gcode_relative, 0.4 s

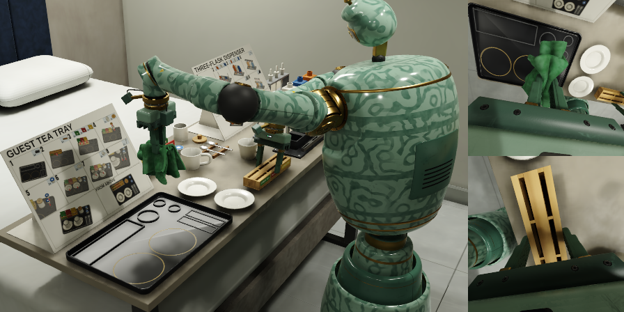R 371 175 44, -8 23 -97, 93 36 1, 59. L 331 594 241, 0 0 -100, 38 -92 0, 15. Base. Camera -937 1249 903, 73 -52 -44, -58 -81 0

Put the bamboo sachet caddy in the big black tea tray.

T1 G91 G1 X-0.6 Y-56.4 Z59.4 A0.0 B0.0 C0.0 S50.0
T2 G91 G1 X11.4 Y-81.5 Z-16.2 A0.0 B0.0 C0.0 S7.2
